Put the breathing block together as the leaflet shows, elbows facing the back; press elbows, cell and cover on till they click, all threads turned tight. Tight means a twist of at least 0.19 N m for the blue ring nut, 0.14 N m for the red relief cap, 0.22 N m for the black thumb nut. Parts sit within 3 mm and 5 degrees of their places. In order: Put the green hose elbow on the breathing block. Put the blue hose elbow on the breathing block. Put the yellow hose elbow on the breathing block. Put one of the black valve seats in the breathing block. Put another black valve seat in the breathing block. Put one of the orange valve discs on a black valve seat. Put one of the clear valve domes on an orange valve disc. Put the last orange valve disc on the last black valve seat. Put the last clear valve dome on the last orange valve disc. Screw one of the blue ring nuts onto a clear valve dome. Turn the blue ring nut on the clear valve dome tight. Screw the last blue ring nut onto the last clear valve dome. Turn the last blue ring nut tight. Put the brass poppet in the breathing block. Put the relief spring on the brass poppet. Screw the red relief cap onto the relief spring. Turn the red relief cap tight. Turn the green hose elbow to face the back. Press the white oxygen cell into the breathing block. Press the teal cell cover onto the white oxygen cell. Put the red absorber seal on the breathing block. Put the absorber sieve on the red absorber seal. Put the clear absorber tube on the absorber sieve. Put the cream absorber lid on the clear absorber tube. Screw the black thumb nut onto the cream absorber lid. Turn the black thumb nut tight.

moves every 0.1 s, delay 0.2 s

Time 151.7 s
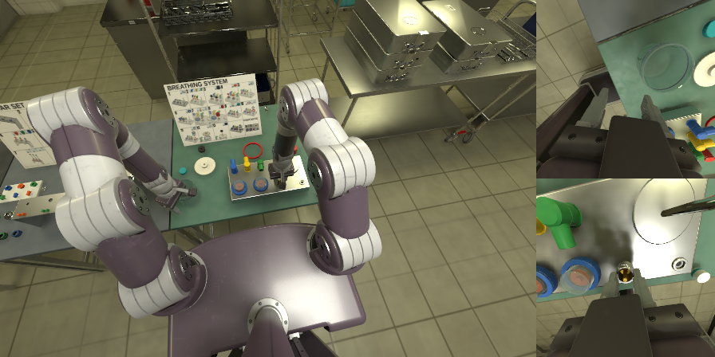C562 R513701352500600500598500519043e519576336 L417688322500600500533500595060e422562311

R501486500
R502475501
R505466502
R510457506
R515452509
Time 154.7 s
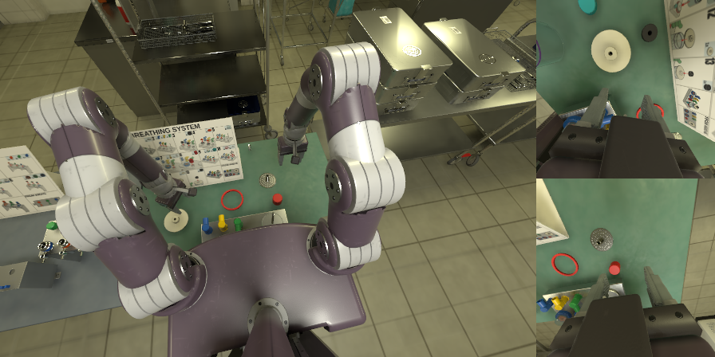C562 R521668358501600500598499519064e528551319 L417688322500600500533500595060e421562307

B541477500
B534482500
B527486500
B519490500
B510494500
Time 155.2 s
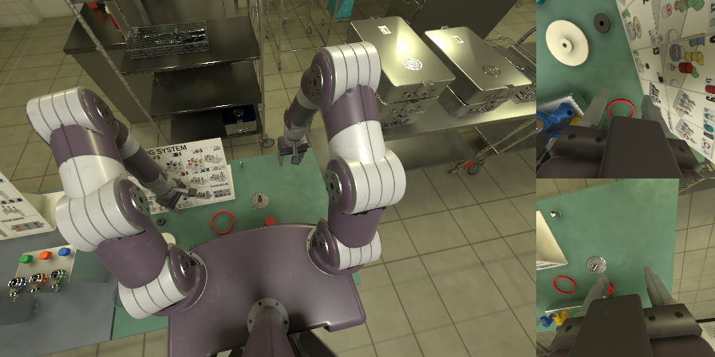C562 R521668357500600499598500519064e528551320 L416688322500600500533500595060e421562308

hold
hold
hold
hold
hold
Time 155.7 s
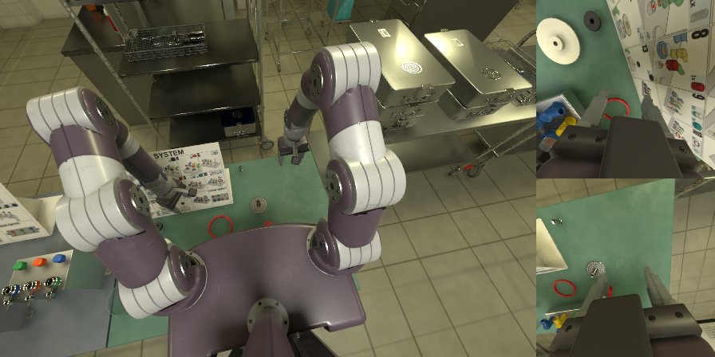C562 R521668358501600500598499519064e529551323 L417688322500600500533500595060e422562311

hold
hold
hold
L506499501500502500475
L515498504500504500500
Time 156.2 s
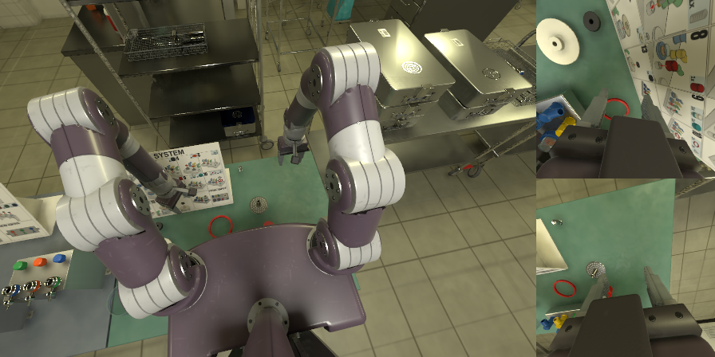C562 R521668358501600500598499519064e529551322 L417688322500600500533500595060e422562311

L528497509500507500500
L540496514500510500500
L552496518500512500500
L559495521500514500500
L561495524500511500500
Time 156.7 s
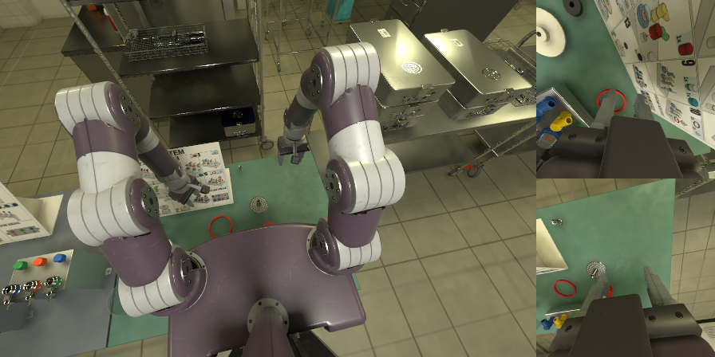C562 R521668358501600500598499519064e529551323 L430687327500600500544500590035e431561314

L559497528
L554502534501490499500
L547506541501476498500
L538511547501468498500
L530515551501467498500
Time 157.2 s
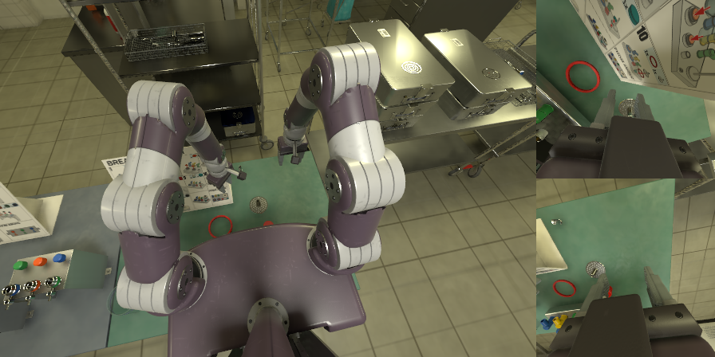C562 R521668358501600500598499519064e528551323 L459687343499600500545501589035e455563318

L519520551501480499500
L508523548501497499500
L497522541501510499500
L489519532501516499500
L488514521501514500500
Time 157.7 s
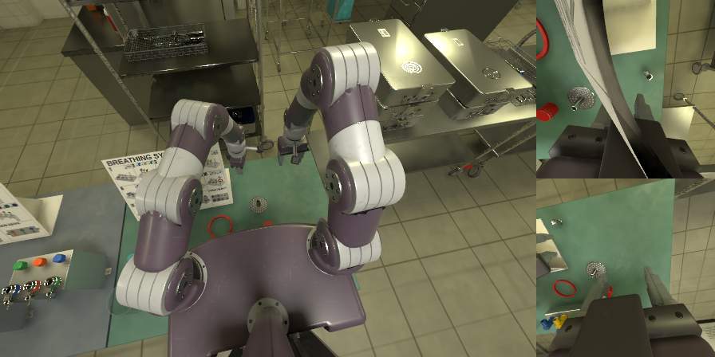C562 R521668358501600500598499519064e528551322 L470697368499600499515501599035e462581327

L490509513502509500500
L493504507502505500500
L496501504
L498500501500501500500
hold
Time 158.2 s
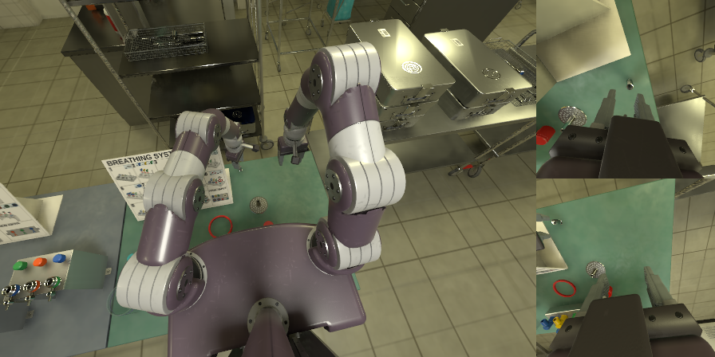C562 R521668358501600500598499519064e529551322 L466703377500600500533500595035e459593331

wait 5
L499499499
hold
hold
hold
L500505500
L500512501
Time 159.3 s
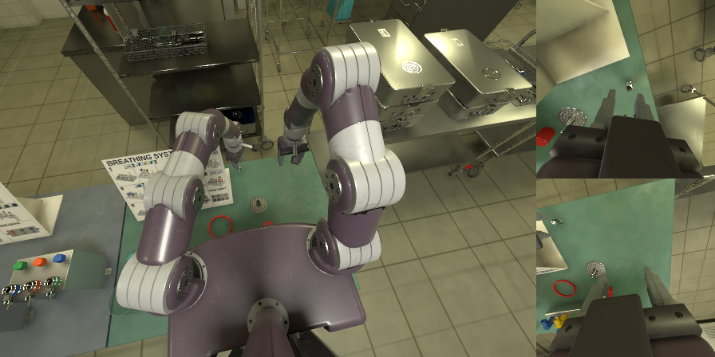C562 R521668358501600500598499519064e529551322 L465703378500600500533500594035e459594331

L500520503
L500524504501500499500
L500522502
L500515500
L500507499
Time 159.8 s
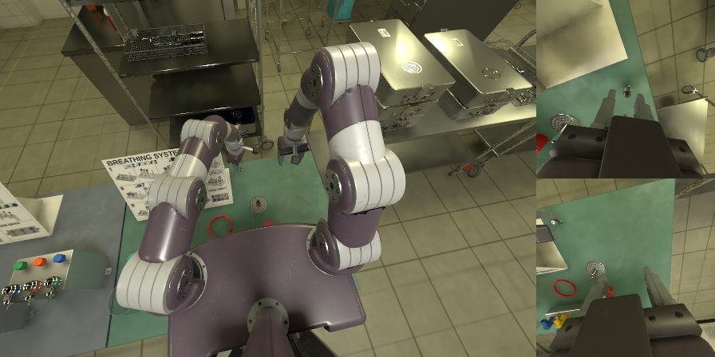C562 R521668358501600500598499519064e529551322 L465711379500600500533500594035e459602333

hold
L500499499500500500500
hold
hold
L499499499500500500472
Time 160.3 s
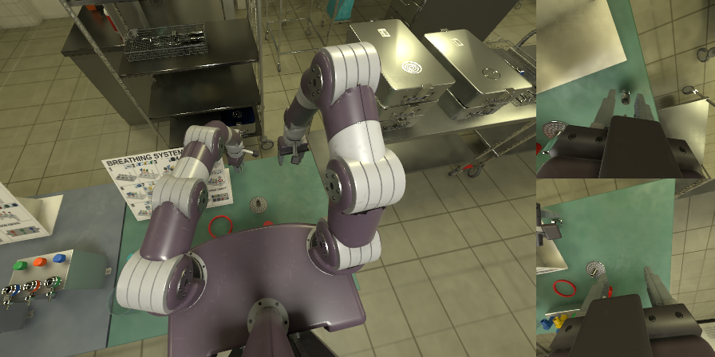C562 R521668358501600500598500519064e529551322 L466716379500600500533500594035e459606333

hold
hold
hold
hold
L500498499
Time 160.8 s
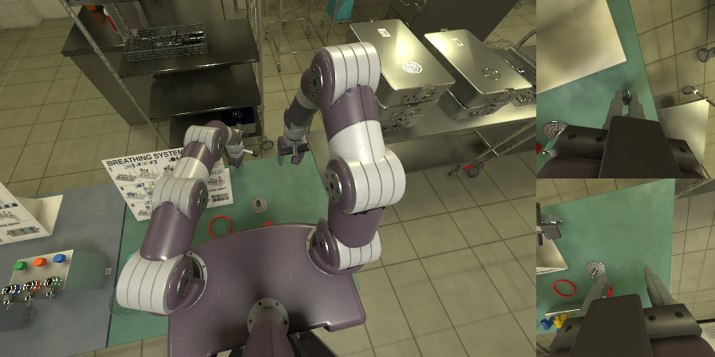C562 R521668358501600500598499519064e529551322 L465716379500600500533500594014e458606333

L500492499
L501485498500501500500
L506479493500506500500
L511476487500512500500
L513473476500523500500
L512472466499533500500
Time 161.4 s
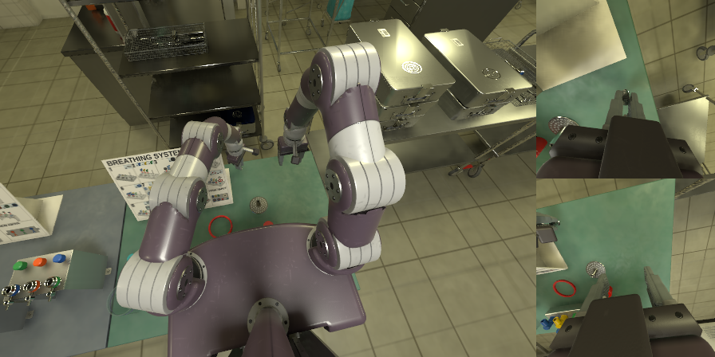C562 R521668358501600500598499519064e529551322 L467710378500600500537500593014e459600332

L510471460499538501500
L507471459499540501500
L505473461499539501500
L502476465499536501500
L501482474499527500500
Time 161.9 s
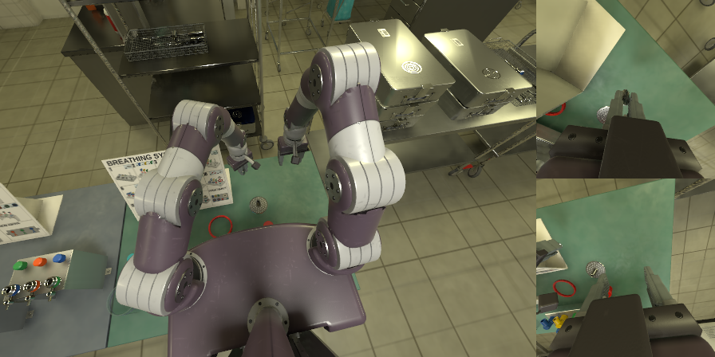C562 R521668358501600500598500519064e529551322 L472696362500600501581499558014e464579325

L500488483499517500500
L500494491499508500500
hold
hold
hold
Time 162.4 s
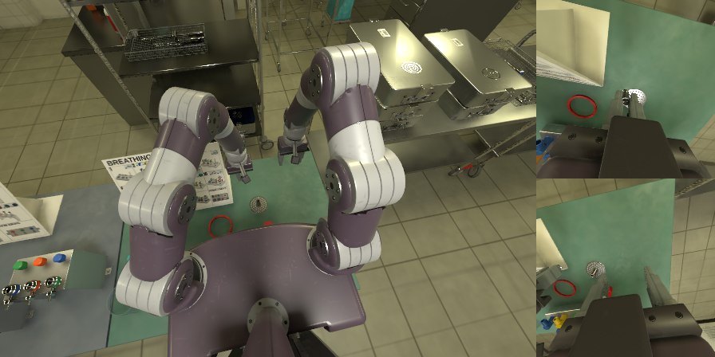C562 R521668358501600500598500519064e529551323 L473688351500600501598500520014e465568320

B498500500
B490502500
B479503500
B469505500
B459507500
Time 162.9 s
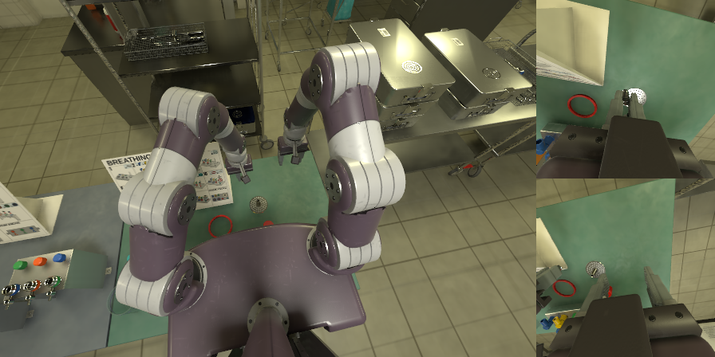C562 R521669358501600499598500519064e529551321 L473688350500600500598500520014e465568318

B450508499
B443509499
B438510500
B434511500
B433511499
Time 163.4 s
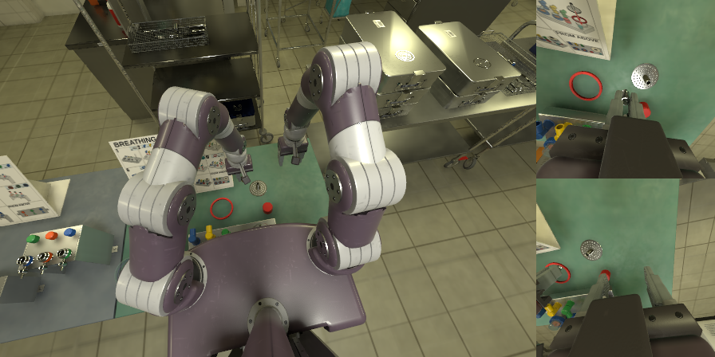C562 R521668358501600500598500519064e529551322 L473688350500600500598500519014e465568319

B433511499
B435511500
B439510500
B445509500
B453507500
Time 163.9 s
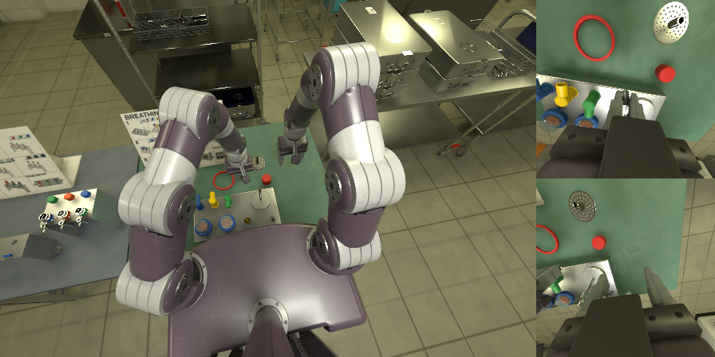C562 R521668359501600500598499519064e528551323 L473688351500600500598500520014e464568320

B462506499
B472505499
B482503500
hold
hold
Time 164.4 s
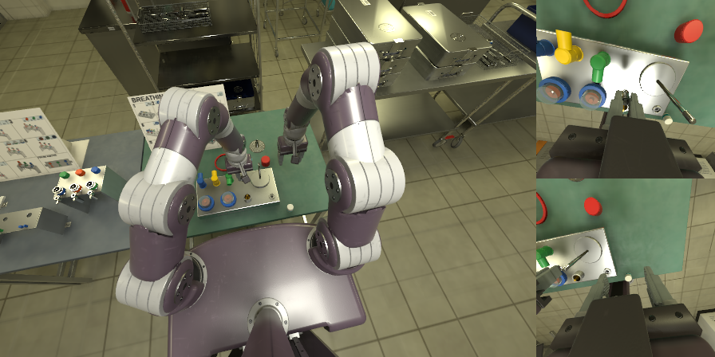C562 R521668359501600500598499519064e528551324 L473687352500600501598500520014e464568321

hold
hold
hold
hold
hold
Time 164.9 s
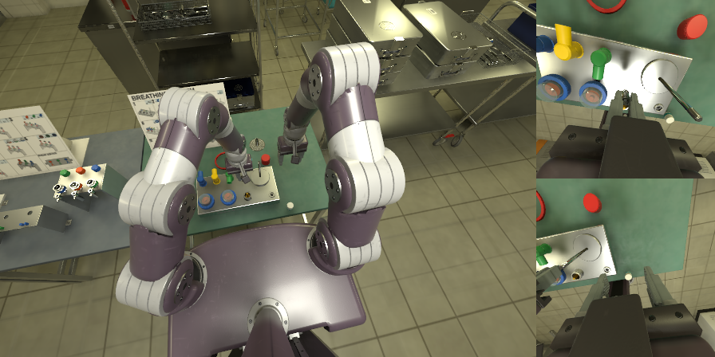C562 R521668358501600499598500519064e529551322 L473688351500600500598500520014e464568319

hold
hold
hold
R499500499 L500499498
R497503502 L501498492
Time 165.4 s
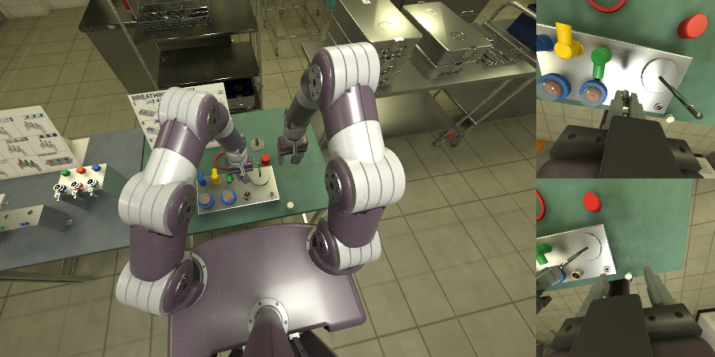C562 R521668358501600500598500519064e529551323 L473688351500600500598500520014e465568319

R493508508 L503497485
R486517517500499500500 L506497478
R480526526 L507497473
R475533533501499500500 L506499475
R472537537501499501500 L504500482499501500500
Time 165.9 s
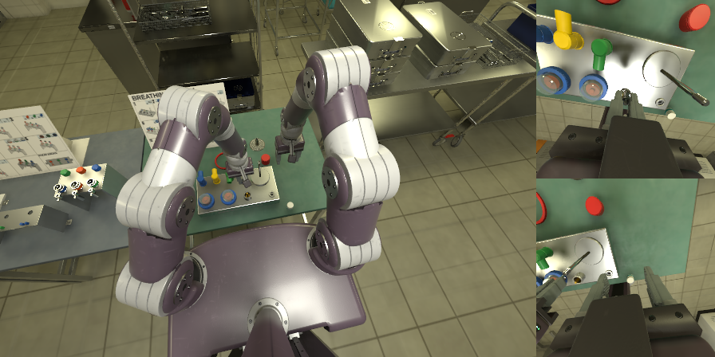C562 R518672363501600499598499520064e526556327 L474687346500600501598500520014e466566318

R470539539501499501500 L502501489
R471539538 L501500494
R475534533 L500500496
R479526526502500501500
R485517517
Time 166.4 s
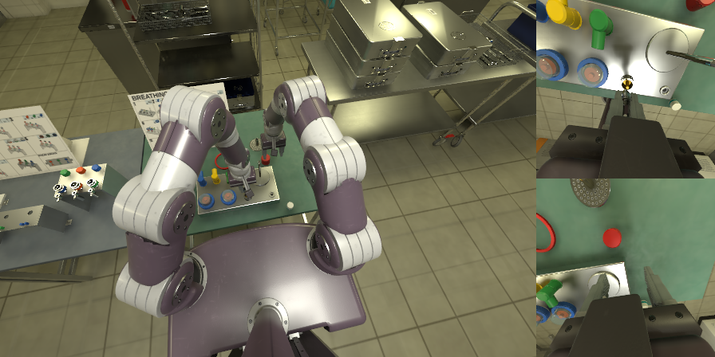C562 R504692382501600498598499521064e517580341 L477687337500600500598500519014e469564314

R490511510502501501500
R494506506
R497503504
hold
R499499500
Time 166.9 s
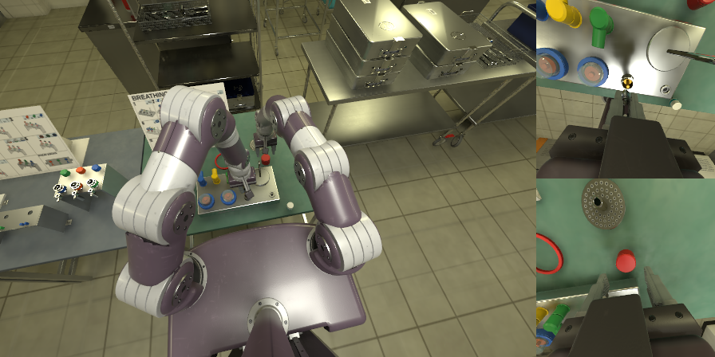C562 R497702391500600500598500520064e514595345 L477687337500600500598500519014e469564314

hold
hold
R500499499500501500500 L500499499
hold
hold
hold
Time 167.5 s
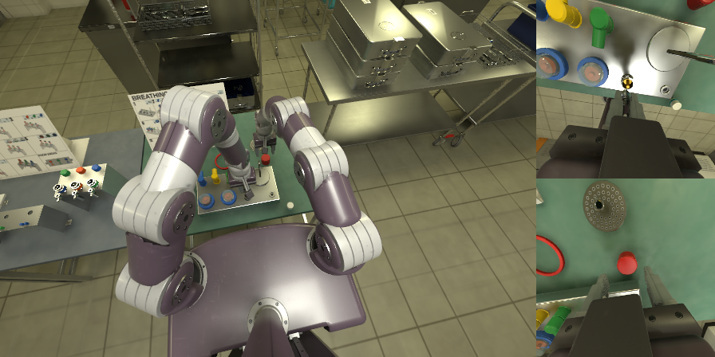C562 R497702391500600500598500520064e513595345 L477687337500600500598500519014e469564314

hold
hold
R499498499
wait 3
R500504499 L502504500
R501510499 L503509501
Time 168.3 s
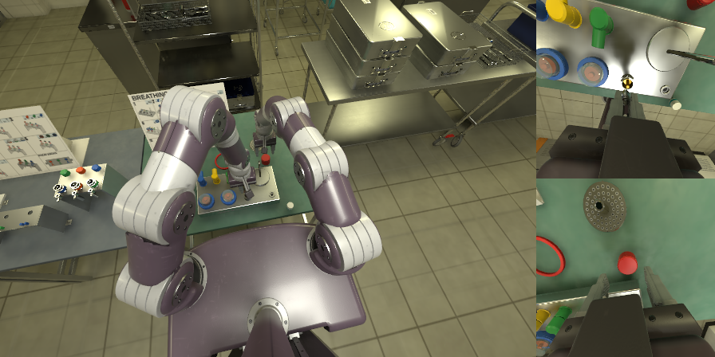C562 R496702391500600500598500519064e513595345 L477687337500600500598500519014e469564314

R502517499 L502513501
R502522499 L501513500501500500500
R502524499 L501513499
R501522499 L500513499
R500517499 L500513499
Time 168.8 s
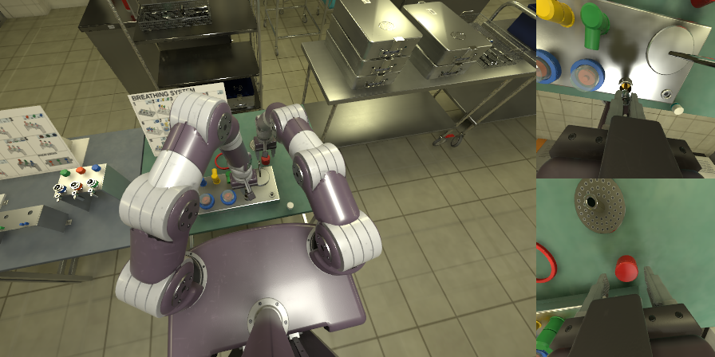C562 R497710391500600500598500520064e513601345 L478693338500600500598500519014e470568317

R500511499 L500513499
R500505499 L500512499
L500509499
L499505499
hold
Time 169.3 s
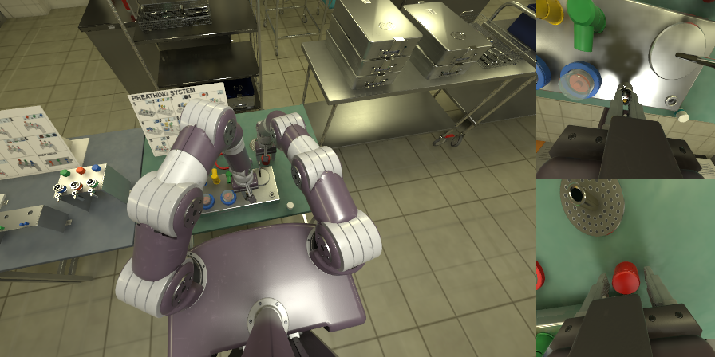C562 R497717392500600500598500519064e514609346 L478700338500600500598500519014e471575319

hold
hold
R499499499500500500469 L500499499500500500540
L500499499500500500540
R500499499 L500499499500500500540
L500498499
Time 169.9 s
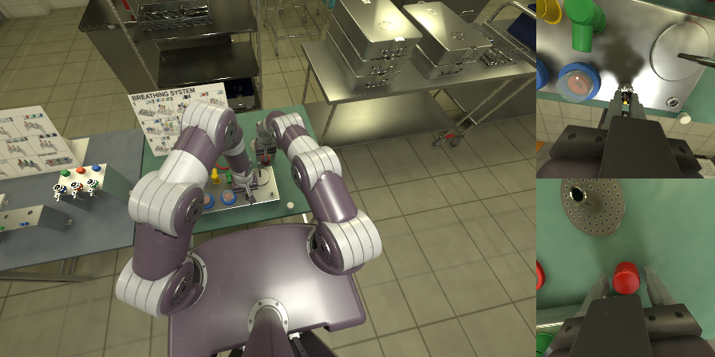C562 R497717392500600500598500519064e513609346 L478701338500600500598500519032e471576320

L500494499
R500498499 L499487499
R500492499 L495479499
R499486498500498500500 L488475500500501500500
R497479496500490500500 L472478502500502500500
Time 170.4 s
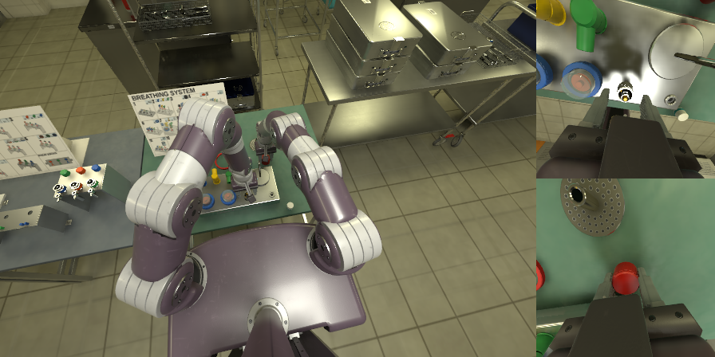C562 R497717391500600500598500519042e513609346 L477697338500600500598500519056e471574319

R494476493500480499500 L457485505500502500500
R489476490500471499500 L445492506
R485478487500465500500 L440496505500501501500
R480477480500463500500 L438499504
R475474472500462499500 L438501504
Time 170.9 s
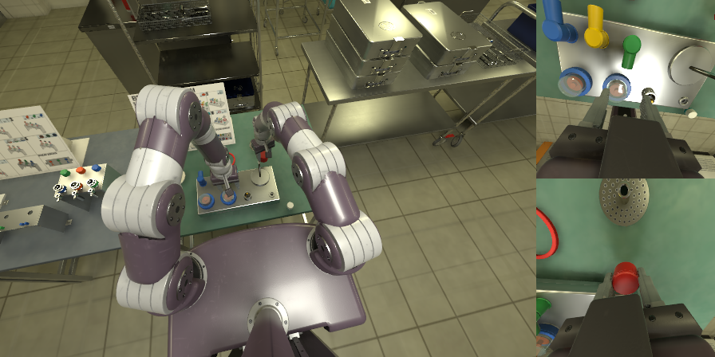C562 R494706389500600501586500551042e512599344 L458689341501600500599499516056e457565318

R473474466499462499500 L438502504
R475476464499462500500 L438502504
R481482466499462500500 L438502505
R487487469499462500500 L439503506500499502500
R493491472499461500500 L440504506
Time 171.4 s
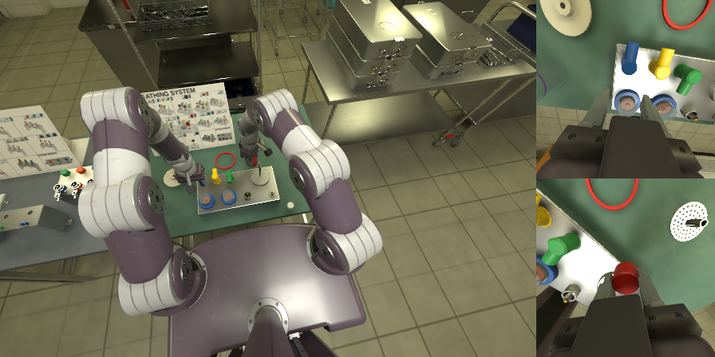C562 R482694374500600501533499594042e505583336 L426690344501600500599499516056e434567318

R496492474500461500500 L441504506500498501500
R497493475500462500500 L447503505
R498494476500462499500 L455502504500499502500
R500495477500461499500 L469502502500499502500
R501496477500461500500 L482501501
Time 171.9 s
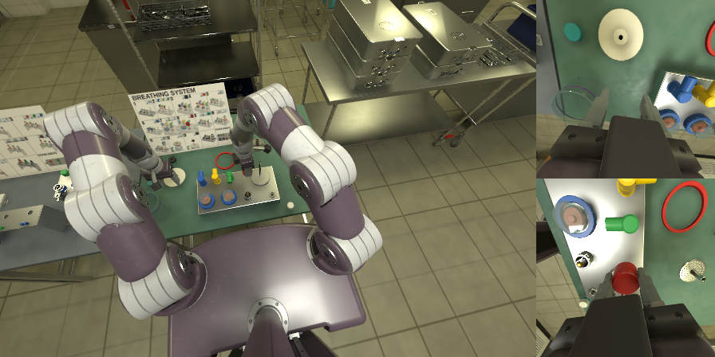C562 R478690360500600500463500593042e501574329 L396692347501600500598499518056e414573316

R502497477500462500500 L493500501
R502497477500462500500 L498499500
R501498477500461500500
R501498478500461500500
R501500478499463499500
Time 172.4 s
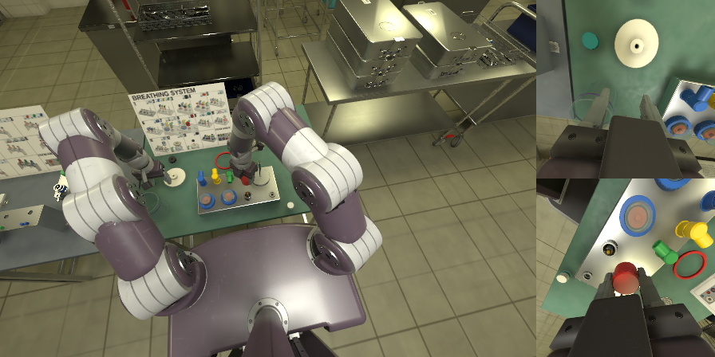C562 R478688348500600501411500546042e499569323 L388693348500600500598500518056e409577315

R501501479499466500500
R502502484500473500500
R502501489500482500500
R501501493500489500500
R501501495500494500500
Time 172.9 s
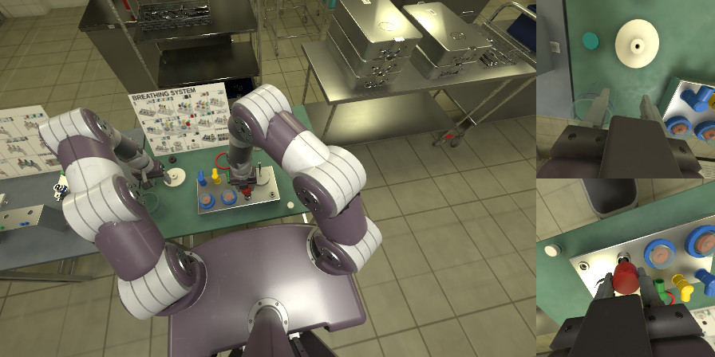C562 R478689339500600500401500488042e498567318 L389693348500600500598500519056e409577315

R501500497500497500500
hold
hold
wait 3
R502499500
R503499500 L502499500
